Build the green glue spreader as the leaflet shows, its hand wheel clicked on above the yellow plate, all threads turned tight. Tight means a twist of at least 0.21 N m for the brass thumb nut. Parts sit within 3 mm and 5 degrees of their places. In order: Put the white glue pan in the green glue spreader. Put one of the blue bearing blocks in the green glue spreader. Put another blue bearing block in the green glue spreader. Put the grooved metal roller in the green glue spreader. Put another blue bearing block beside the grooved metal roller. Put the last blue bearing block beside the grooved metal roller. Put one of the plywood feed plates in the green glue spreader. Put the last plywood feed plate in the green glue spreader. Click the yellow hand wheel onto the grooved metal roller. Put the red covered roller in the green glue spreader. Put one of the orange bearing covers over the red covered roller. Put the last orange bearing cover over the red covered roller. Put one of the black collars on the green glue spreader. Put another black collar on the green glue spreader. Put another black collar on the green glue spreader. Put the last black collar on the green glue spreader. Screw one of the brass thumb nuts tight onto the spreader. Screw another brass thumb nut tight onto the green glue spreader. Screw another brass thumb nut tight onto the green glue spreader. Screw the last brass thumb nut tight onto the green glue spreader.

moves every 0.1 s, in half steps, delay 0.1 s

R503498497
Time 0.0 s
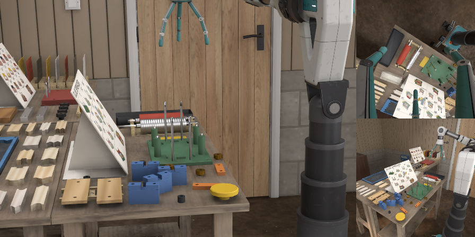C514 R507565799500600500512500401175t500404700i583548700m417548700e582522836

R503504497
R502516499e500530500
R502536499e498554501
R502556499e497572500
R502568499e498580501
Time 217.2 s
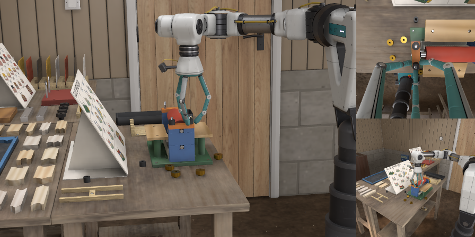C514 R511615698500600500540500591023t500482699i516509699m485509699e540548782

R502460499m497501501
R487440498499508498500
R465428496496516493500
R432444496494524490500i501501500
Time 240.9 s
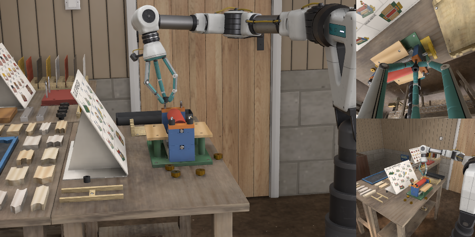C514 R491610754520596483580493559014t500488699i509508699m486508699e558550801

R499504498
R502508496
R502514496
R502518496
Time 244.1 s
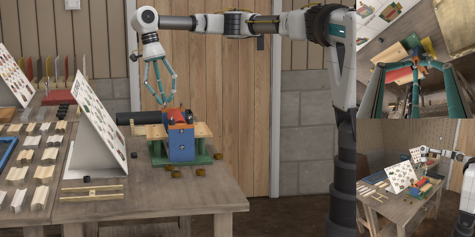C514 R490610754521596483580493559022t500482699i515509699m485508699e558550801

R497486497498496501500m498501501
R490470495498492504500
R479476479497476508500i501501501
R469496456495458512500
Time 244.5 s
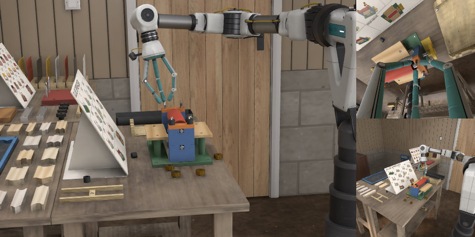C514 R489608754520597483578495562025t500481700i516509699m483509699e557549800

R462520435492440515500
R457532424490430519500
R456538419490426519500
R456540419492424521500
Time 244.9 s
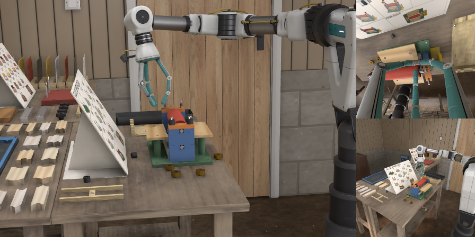C514 R482612744517597485553504585026t500481700i517510700m483509699e550551794

R456540416492424521500
R454540418493424519500
R454540418493424519500
R454540418493422519500
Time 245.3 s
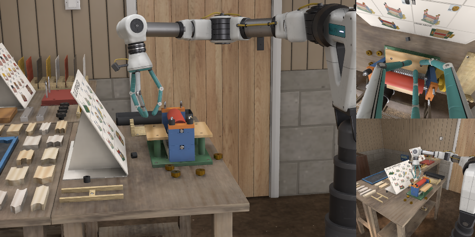C514 R474618732513598487514512598026t500481700i517510700m483509699e543554785

R456542419495422518500
R456540419495422518500
R462546430497424518500
R470552441496428517500
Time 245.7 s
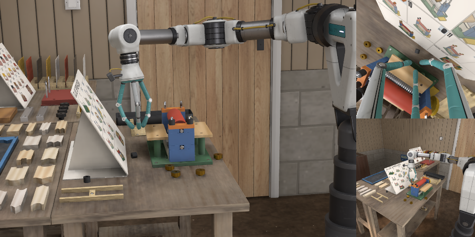C514 R466625720509599488471514595026t500481700i517510700m483509699e536556775

R483554462498438515500
R493552480499450511500
R499544490499464508500
R505536496500478506500
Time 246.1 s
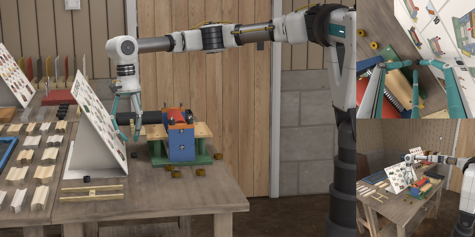C514 R464634715506599490444512582026t500481700i517510700m483509699e535560771

R504524499
hold
hold
R503498497
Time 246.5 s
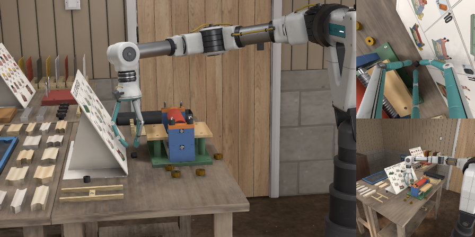C514 R464637715505599490440511579026t500481700i517510700m483509699e535561772

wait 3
R505500496501500502500
R507504496503500503500
R512508495504500505500
R513508497505502506500
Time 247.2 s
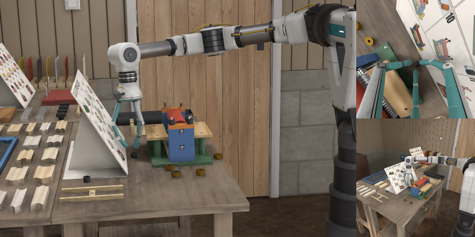C514 R464638715504599490440510579026t500481700i517510700m483509699e536561772

R510510496
R506512498
R504512499503500500500
R503514497
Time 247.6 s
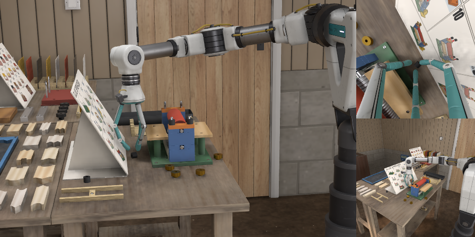C514 R465640715502600492440507580026t500481700i517510700m483509699e536562773

R503512497
R503512497
R502512499
R502512499
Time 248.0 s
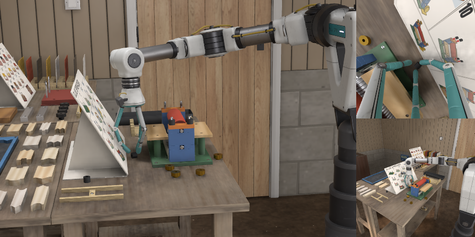C514 R465643715502600493440507580026t500481700i517510700m483509699e536563772

R502510499
R502510499
R503510500
Ri501500500
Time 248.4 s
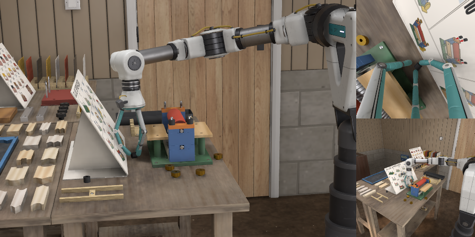C514 R465644715502600493440507580024t500481700i515509699m483509699e536564772

R502504499
Ri503502501
hold
Ri504502501
Ri504502501
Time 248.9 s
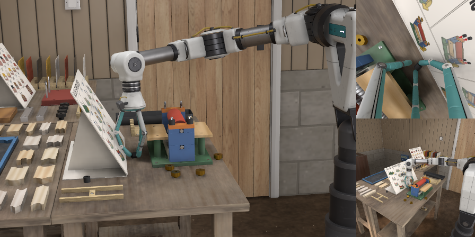C514 R465645715502600493440507580024t500481700i515509699m483509699e536564772

Rt500503500i499500500m502499500
Rt500505500i496498500m504498500
Rt500505500m504498500
Rt500505500i496498500m504498500
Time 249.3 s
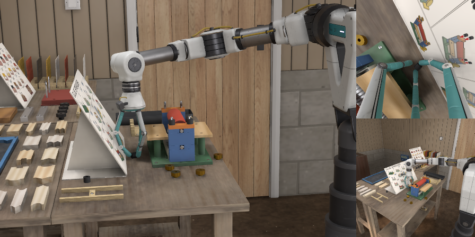C514 R465645715502600493440507580019t500485700i514508700m486508700e536564772

Rt500502499i498499499m502499499
Rt500505498i492496497m507496497
Rt500506497i489494496m511494496
hold
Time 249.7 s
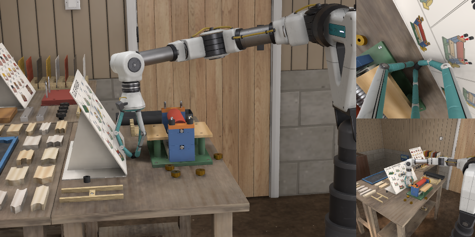C514 R465645715502600493440507580012t500490698i512505699m487506699e536564772

hold
R499474498i490498497
R495446497500502500500
R495408494500508500500
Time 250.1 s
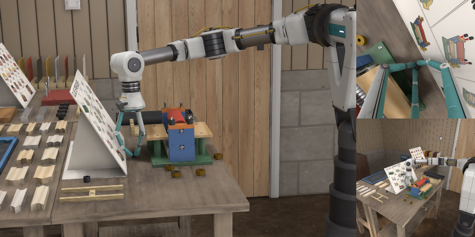C514 R465644715502600493440507580009t500492697i512503699m488505699e536563772

R501388483500514500500
R516404451500518500500m509497497
R530438413500522500500
R542474381500522500500i490499497e476490455
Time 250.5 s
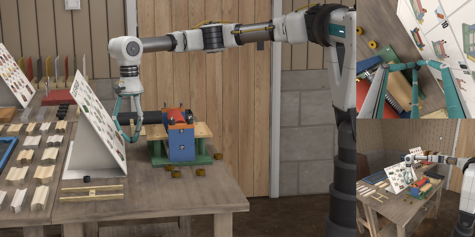C514 R465629711501600492446507584009t500492697i512503699m488505699e534557771

R547496366502524499500
R550506360502524499500
R549510359500524500500m510498497
R549512359500522500500t500501500
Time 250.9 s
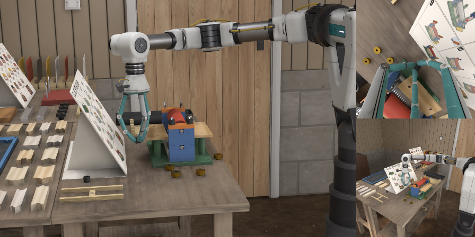C514 R472628691501600493457507590009t500492697i511504699m488504699e530557761

R550512360498522501500
R550512360498522501500
R550512360498522501500
R549512359500522500500
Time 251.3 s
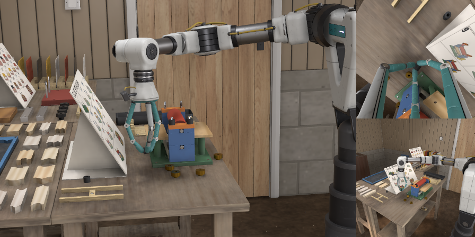C514 R479631670500600493468507594009t500492697i512504699m488505699e526559748

R550512360500522500500
R547520366500524500500
R543530379498522501500
R532546416498520501500
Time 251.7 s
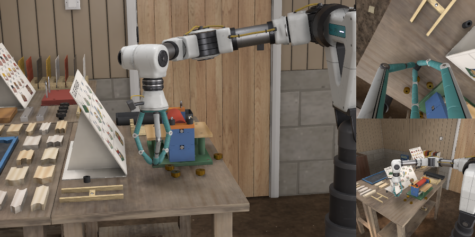C514 R486633648499600493480507598009t500492697i512504699m488505699e524561732

R519554452498514501500
R508552482498510501500
R503540495
R503524497
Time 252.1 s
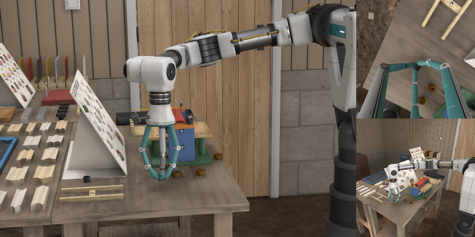C514 R488641640498600493487507599009t500492697i512504699m488505699e525565727

hold
R502502499
hold
hold
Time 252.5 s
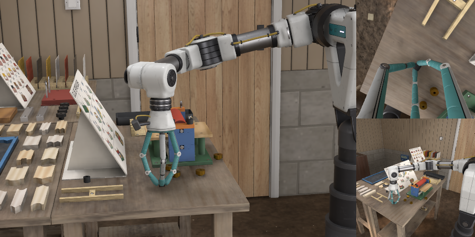C514 R488644640498600492488507599009t500492697i512504699m488505699e525566727

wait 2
R502502499
R502508499
R503510497
R504508499i493499498m508498498
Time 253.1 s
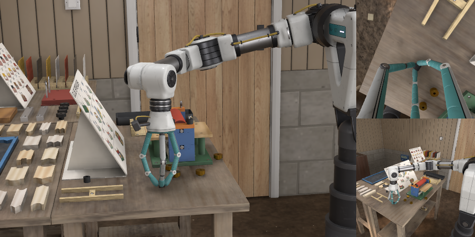C514 R488645640498600492488507599009t500492697i512504699m488505699e525566727

Rt500501500i497499499m503499499
Rt500499500i501500500m499500500
Rt500498500i501501500m499501500
Rt500497500i502501500m498501500
